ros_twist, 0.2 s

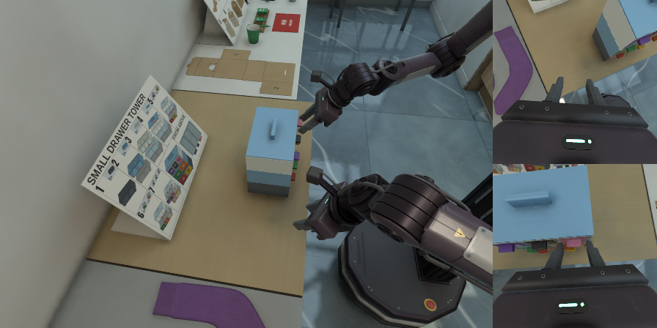R 544 -79 174, 57 -1 -82, 0 -100 0, 44. L 526 258 216, 44 -24 -86, -48 -88 0, 44. Base. Camera 584 577 812, 13 -59 -79, -98 -17 -4

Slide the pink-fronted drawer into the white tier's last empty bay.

right_twist: {linear: {x: -0.084, y: -0.064, z: 0.023}, angular: {x: 0.00, y: 0.00, z: 0.00}}
right_gripper: {position: 0.044}
left_twist: {linear: {x: 0.000, y: 0.000, z: 0.000}, angular: {x: 0.00, y: 0.00, z: 0.00}}
left_gripper: {position: 0.044}
cmd_vel: {linear: {x: 0.000, y: 0.000}, angular: {z: 0.00}}
